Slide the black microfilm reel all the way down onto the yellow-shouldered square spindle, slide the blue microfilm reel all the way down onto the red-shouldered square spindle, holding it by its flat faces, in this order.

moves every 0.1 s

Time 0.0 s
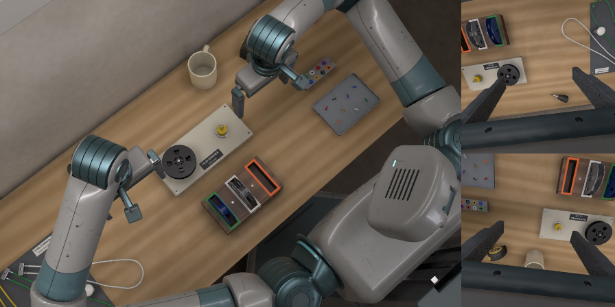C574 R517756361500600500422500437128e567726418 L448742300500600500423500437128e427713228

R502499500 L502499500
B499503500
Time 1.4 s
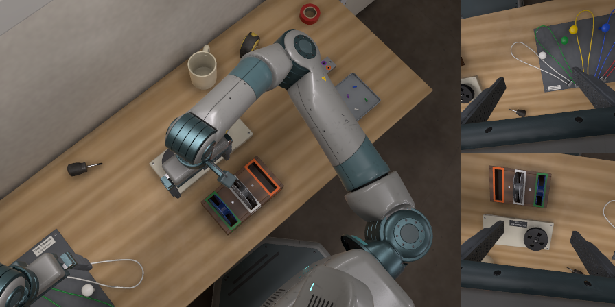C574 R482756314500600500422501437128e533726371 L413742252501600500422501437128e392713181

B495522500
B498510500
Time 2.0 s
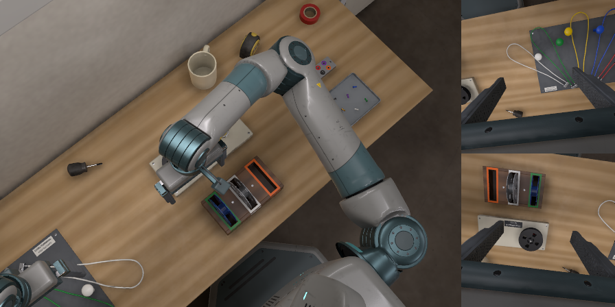C574 R479756310500600500422500437128e529726367 L410742249500600500422500437128e388713177

hold
hold
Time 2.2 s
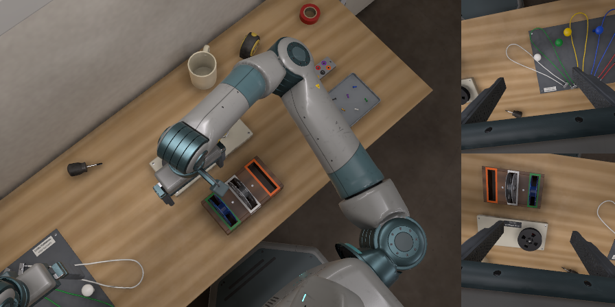C574 R479756309500600500422500437128e529726366 L409742248500600500422500437128e388713176

hold
hold
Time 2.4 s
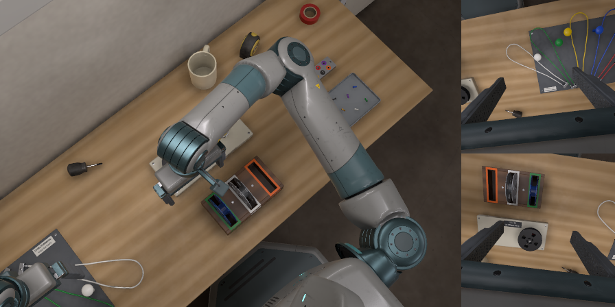C574 R479756310500600500422500437128e529726366 L410742248500600500422500437128e388713176

hold
hold
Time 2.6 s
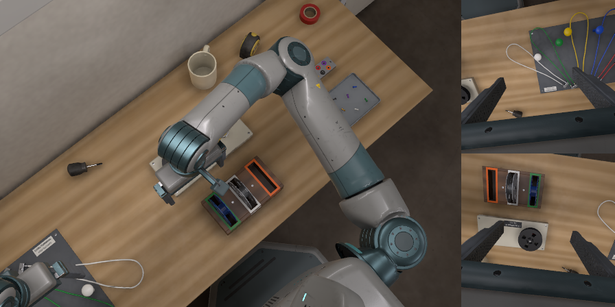C574 R479756310500600500422500437128e529726366 L410742248500600500422500437128e388713176

R496509508500500500486e508497504
R491519517e517493508
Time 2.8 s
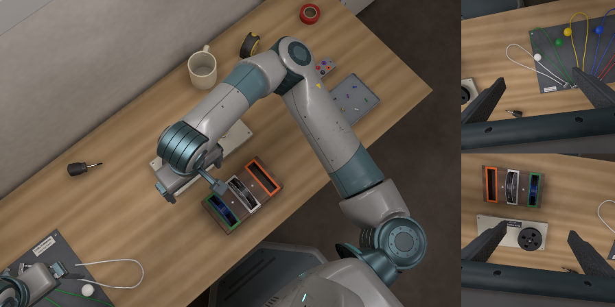C574 R478757311500600500422500437114e529726366 L409742248500600500422500437128e388713176

R485532529e525488511
R480540537500499501500e527487511
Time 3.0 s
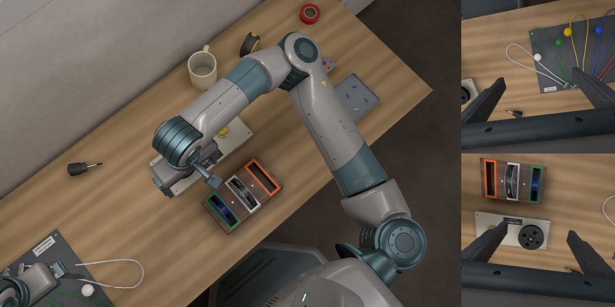C574 R475763315501600500422501437114e533724368 L410742248500600500422500437128e388713176

R477546542e525485509
R476549543e518493507
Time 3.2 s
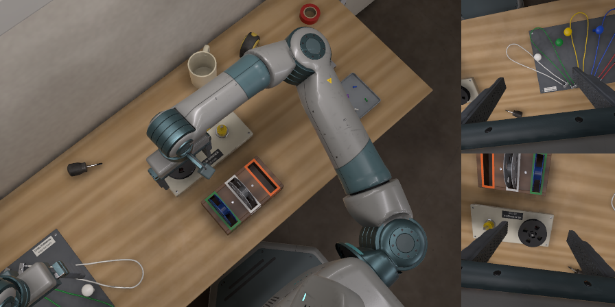C574 R472768320501600500423501436114e537722370 L410742248500600500422500437128e388713176

R478553540e511510507
R482556534
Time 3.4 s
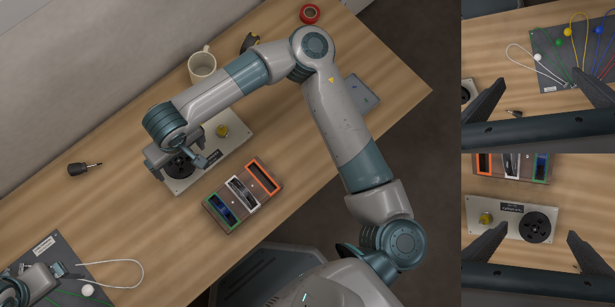C574 R467779328501600500423500436114e539721371 L410742248500600500422500437128e388713176

R488554524500499501500
R493547515
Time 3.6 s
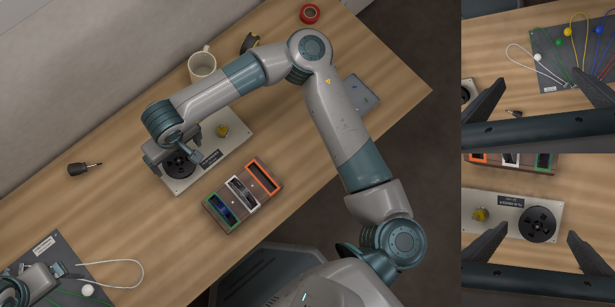C574 R465788332501600499423500436114e540727372 L409742248500600500422500437128e388713176

R497531506
R499516502
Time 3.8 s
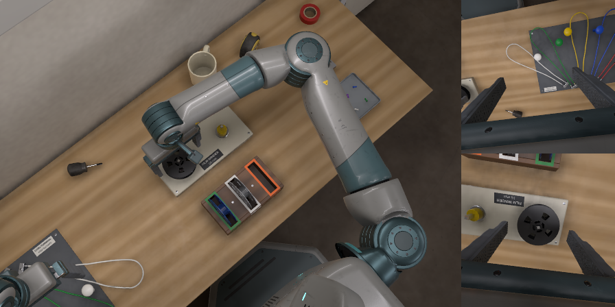C574 R464793333500600499423500436114e540731372 L410742248500600500422500437128e388713176

hold
hold
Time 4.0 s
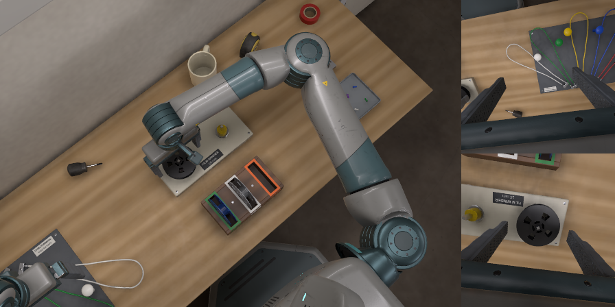C574 R464794333500600500423500436114e540732372 L410742248500600500422500437128e388713176

hold
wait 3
R503498499
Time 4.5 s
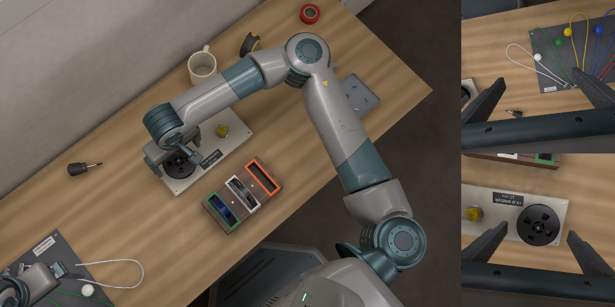C574 R464794333500600500423500436114e540732373 L410742248500600500422500437128e388713176

hold
hold
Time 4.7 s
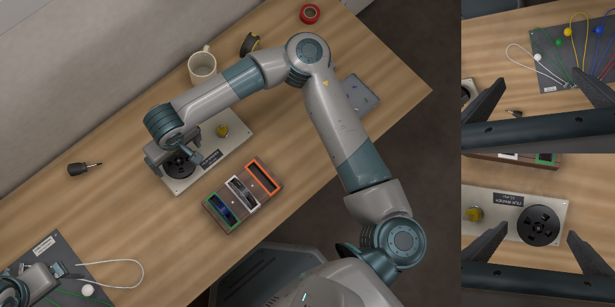C574 R465794333500600500423500436114e540732373 L410742248500600500422500437128e388713176

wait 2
R501505500
R501511499
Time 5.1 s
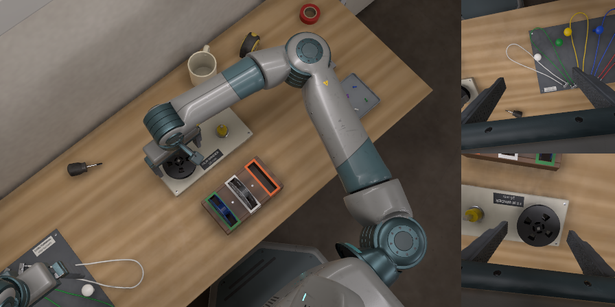C574 R465794333500600500423500436114e540732373 L410742248500600500422500437128e388713176

R501520499
R501525499
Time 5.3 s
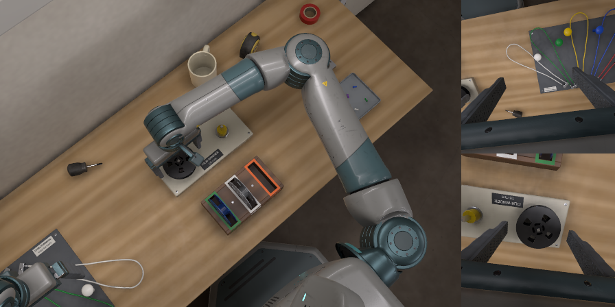C574 R465796333500600500423500436114e540733373 L410742248500600500422500437128e388713176

R501526499
R501522499
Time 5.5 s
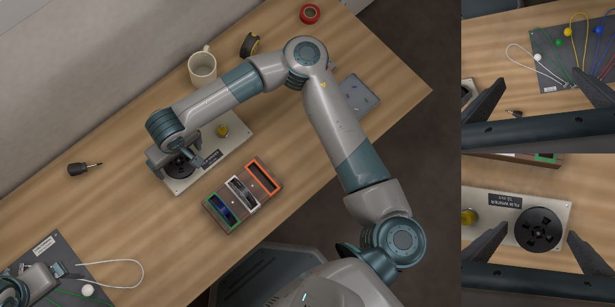C574 R465801333500600500423500436114e540736373 L410742248500600500422500437128e388713176

R502514499
hold
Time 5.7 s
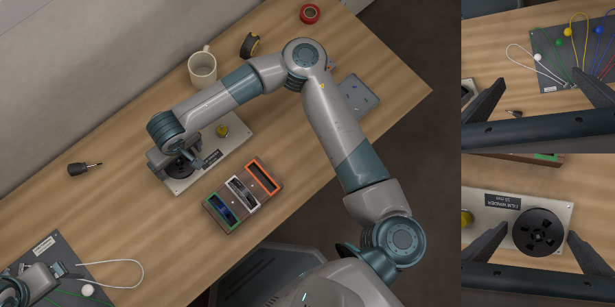C574 R465804333500600500423500436114e540738373 L410742248500600500422500437128e388713176

hold
R501500500
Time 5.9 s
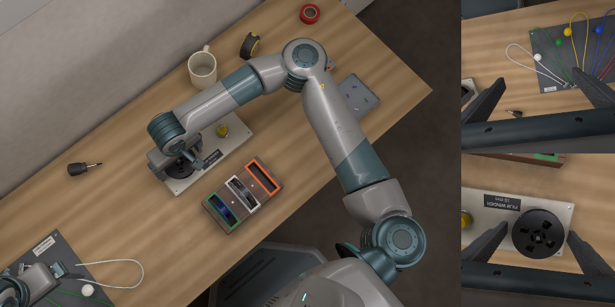C574 R465805333500600500423500436114e540739373 L410742248500600500422500437128e388713176

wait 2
R501499500
R501499500500500500460
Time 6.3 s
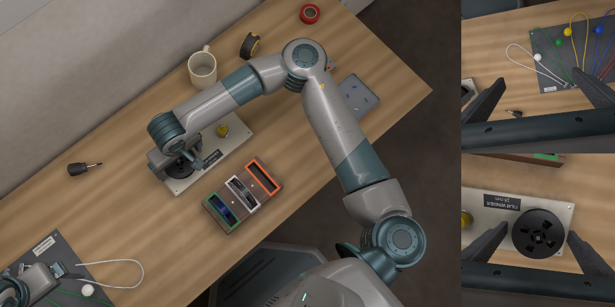C574 R465805333500600500423500436114e540739373 L410742248500600500422500437128e388713176

R501499500500500500460
R501499500500500500460
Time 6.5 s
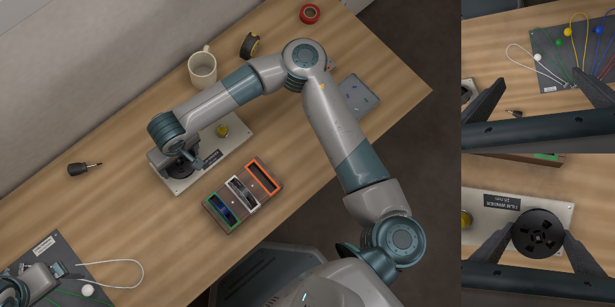C574 R465805333500600500423500436091e540739373 L410742248500600500422500437128e388713176

R501499500501500500490
R501499500501500500490
